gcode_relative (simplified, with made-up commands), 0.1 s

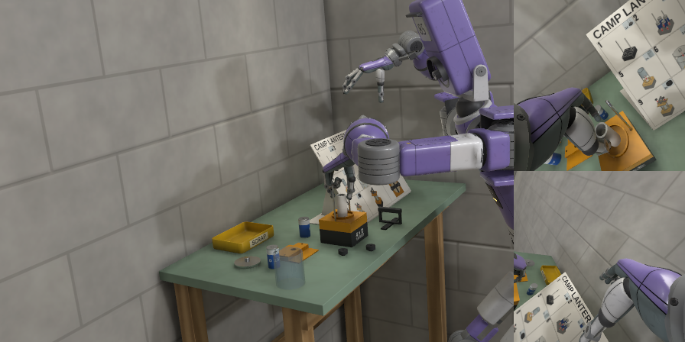R 321 -382 391, 34 0 -94, 94 0 34, 96, tips 15 -12 123, 21 106 124, 4 106 125, -13 107 122. L 443 -118 140, 0 0 -100, -82 57 0, 23, tips 15 -20 125, 15 -74 125, 6 -44 74, -10 -40 66. Base. Camera 592 1596 643, 5 -97 -23, -99 -3 -11

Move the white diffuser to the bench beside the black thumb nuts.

T2 G91 G1 X0.4 Y0.2 Z-1.8 A0.0 B0.0 C0.0 S24.3
T2 M100 (thumb) 1.0 0.5 0.0
T2 M100 (index) -1.0 0.3 -1.0
